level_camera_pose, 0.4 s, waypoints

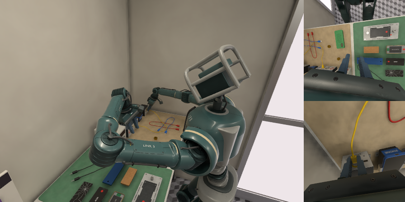R -7 717 1331, -32 94 10, -32 -1 -95, 16. L -76 487 687, 28 95 12, -55 26 -80, 28. Base. Camera 775, 1 43 90, 100 -3 0
R498679583468594510468499405016 L481622422528595512445526420028 B500500500

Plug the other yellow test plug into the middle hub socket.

R495679584465593511468500405000 L481622422529595511446526420028
